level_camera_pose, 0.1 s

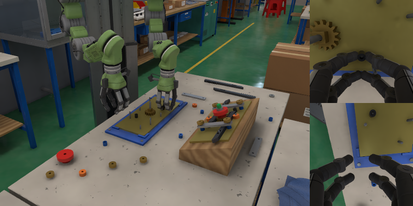R -152 499 943, 0 100 1, 83 0 -56, 26, tips 18 -21 146, 18 21 147, -18 21 147, -18 -21 147. L 54 562 1068, 1 100 0, 50 0 87, 8, tips 18 12 146, 18 -12 146, -18 -6 144, -18 6 144. Base. Camera 598, 0 45 89, 100 0 0
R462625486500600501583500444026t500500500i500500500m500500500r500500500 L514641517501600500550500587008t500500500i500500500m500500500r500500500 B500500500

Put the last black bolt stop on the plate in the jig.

L513641517501600500550500587000t500501500i500499500m500499500r500501500
